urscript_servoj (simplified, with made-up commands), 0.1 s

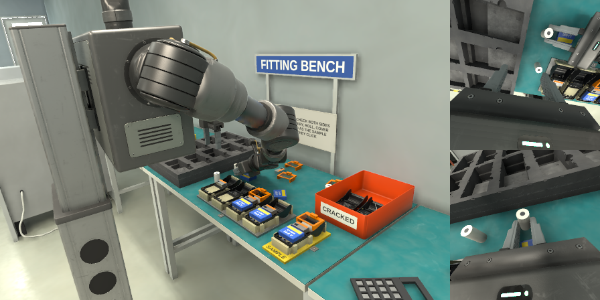R joints 62 -14 -123 46 3 24 -108, 485 254 24, -9 86 -49, 99 11 0, 22. L joints 99 46 -120 127 -67 -8 -6, 400 303 146, 0 0 -100, 10 -99 0, 69. Torso joints 691. Base. Camera -121 -793 553, 44 83 -34, 87 -49 -8
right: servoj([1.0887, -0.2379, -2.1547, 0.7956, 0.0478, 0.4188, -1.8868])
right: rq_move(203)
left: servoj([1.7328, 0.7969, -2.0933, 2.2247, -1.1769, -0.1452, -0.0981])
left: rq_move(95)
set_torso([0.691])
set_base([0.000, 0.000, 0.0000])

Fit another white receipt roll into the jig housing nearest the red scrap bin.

right: servoj([1.1396, -0.2119, -2.1477, 0.8925, 0.0279, 0.3655, -1.8700])
right: rq_move(226)
left: servoj([1.7330, 0.7961, -2.0931, 2.2253, -1.1772, -0.1453, -0.0968])
set_base([0.000, 0.000, -0.0002])
